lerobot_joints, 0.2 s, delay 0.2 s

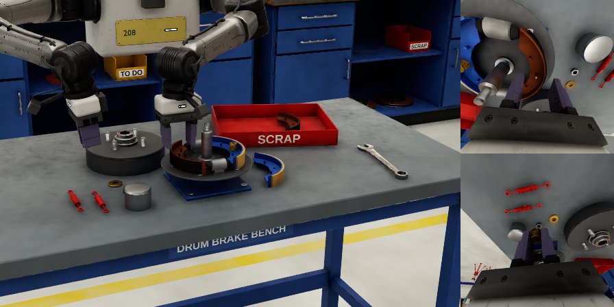R joints 94 50 -102 87 100 -77 -54, 580 -306 139, 0 14 -99, -100 0 0, 17. L joints 90 -9 -103 50 99 -80 58, 601 -111 118, 0 0 -100, -1 -100 0, 46. Torso joints 309. Base. Camera 2049 -641 682, -85 39 -36, 41 91 1
{"right_j1.pos": 93.8, "right_j2.pos": 49.7, "right_j3.pos": -101.8, "right_j4.pos": 87.5, "right_j5.pos": 99.6, "right_j6.pos": -76.7, "right_j7.pos": -53.8, "right_grip.pos": 18, "left_j1.pos": 90.4, "left_j2.pos": -8.9, "left_j3.pos": -103.3, "left_j4.pos": 50.2, "left_j5.pos": 98.8, "left_j6.pos": -80.0, "left_j7.pos": 57.8, "left_grip.pos": 49, "t1.pos": 308.9, "forward.pos": 0.0, "left.pos": 0.0, "turn_left.pos": 0.0}

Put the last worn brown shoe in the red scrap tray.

{"right_j1.pos": 93.8, "right_j2.pos": 49.7, "right_j3.pos": -101.8, "right_j4.pos": 87.4, "right_j5.pos": 99.6, "right_j6.pos": -76.7, "right_j7.pos": -53.8, "right_grip.pos": 0, "left_j1.pos": 88.2, "left_j2.pos": -9.1, "left_j3.pos": -103.9, "left_j4.pos": 49.9, "left_j5.pos": 97.2, "left_j6.pos": -78.3, "left_j7.pos": 58.5, "left_grip.pos": 49, "t1.pos": 308.9, "forward.pos": 0.1, "left.pos": 0.0, "turn_left.pos": 0.0}
